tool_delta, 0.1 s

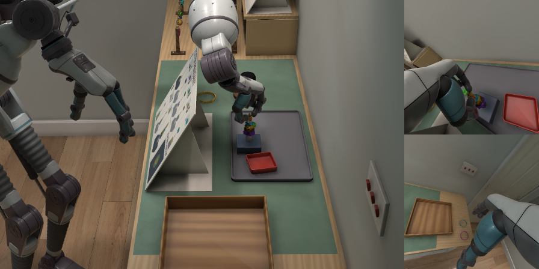R -232 731 1131, 0 100 0, 85 0 -52, 119, tips 21 -14 152, 30 130 154, 6 130 155. L 121 1037 1612, 0 100 1, -65 1 -76, 8, tips 24 -38 132, 27 -77 136, 9 -56 80. Base. Camera 1150, -1 56 83, 100 2 0

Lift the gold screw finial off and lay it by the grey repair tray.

R501500499500500500500t500500500 L501498499499501562499t500500501i500500500m500501506 B500500500
